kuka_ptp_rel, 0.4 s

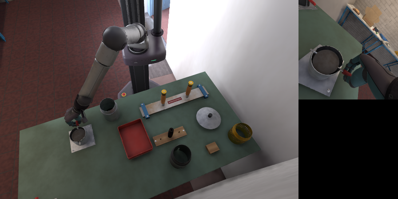R joints 23 57 -27 91 -34 11 79, 449 -442 54, -2 -3 -100, 16 -99 2, 9, tips 15 33 124, 23 58 125, 6 58 125, -10 43 56, -22 42 51. Torso joints 675. Base. Camera 926 -69 987, -51 8 -86, 18 98 -2

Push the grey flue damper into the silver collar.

PTP_REL {A1 -0.03, A2 0.17, A3 -0.03, A4 -0.10, A5 0.04, A6 -0.04, A7 0.06}
GRIP(11.6)
SET_thumb({thumb_x -3.9, thumb_y -32.2, thumb_z 12.2})
SET_index({index_x 2.4, index_y 16.4, index_z 6.0})
SET_middle({middle_x 0.4, middle_y 15.4, middle_z 7.1})
